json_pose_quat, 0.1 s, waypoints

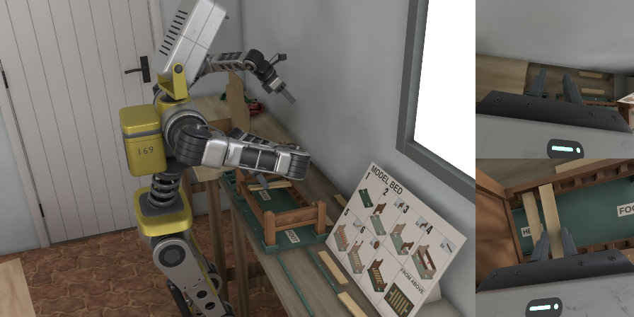R 325 43 88, 44 0 -90, -1 -100 0, 25. L 502 229 316, 64 -5 -77, -9 -100 0, 33. Base. Camera -134 -1393 933, 22 87 -44, 96 -28 -6
{"right": {"position": [0.325, 0.043, 0.088], "rotation": [0.001, 0.975, -0.003, 0.224], "gripper": 0.025}, "left": {"position": [0.502, 0.229, 0.316], "rotation": [0.014, 0.939, -0.042, 0.342], "gripper": 0.033}, "base": [0.000, 0.000, 0.000]}

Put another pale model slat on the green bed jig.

{"right": {"position": [0.329, 0.043, 0.077], "rotation": [0.001, 0.975, -0.001, 0.222], "gripper": 0.000}, "left": {"position": [0.501, 0.228, 0.315], "rotation": [0.016, 0.940, -0.043, 0.339]}, "base": [0.001, 0.000, 0.000]}
